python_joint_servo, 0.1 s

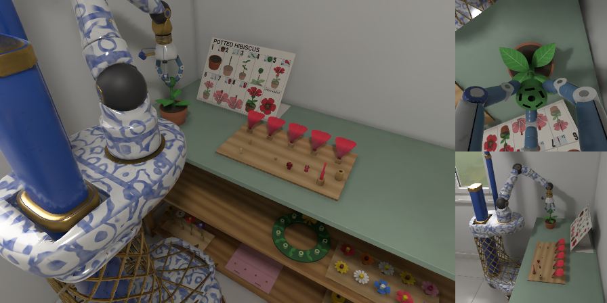R joints -69 41 -52 105 40 52 -33, 455 232 192, 3 0 -100, 85 53 3, 37, tips 0 -25 146, 23 14 145, -24 14 146. Torso joints 582. Camera -336 -548 669, 67 43 -61, 54 -84 0
arm.servo_j([-1.211, 0.721, -0.911, 1.838, 0.706, 0.914, -0.584])
arm.gripper.move(0.037)
arm.move_thumb(0.000, -0.025, 0.146)
arm.move_index(0.023, 0.014, 0.145)
arm.move_middle(-0.024, 0.014, 0.146)
torso.move(0.582)

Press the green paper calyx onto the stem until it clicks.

arm.servo_j([-1.192, 0.746, -0.885, 1.839, 0.726, 0.892, -0.597])
arm.gripper.move(0.022)
arm.move_thumb(0.000, -0.003, 0.136)
arm.move_index(-0.005, -0.002, 0.130)
arm.move_middle(0.005, -0.003, 0.130)
torso.move(0.581)
